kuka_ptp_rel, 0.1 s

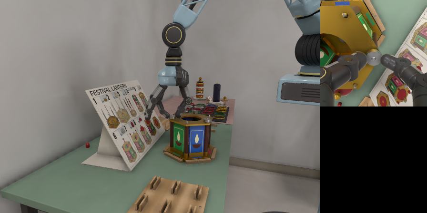R joints -49 32 -10 117 10 32 -9, 502 368 166, 0 0 -100, 77 64 0, 20, tips 0 -22 176, 30 96 176, 0 21 178, -30 96 176. Torso joints 566. Camera 108 1027 357, 55 -81 -21, -83 -57 0

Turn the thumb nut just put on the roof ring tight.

PTP_REL {A1 -1.95, A2 0.25, A3 -2.44, A4 0.09, A5 2.64, A6 0.17, A7 8.40}
GRIP(2.1)
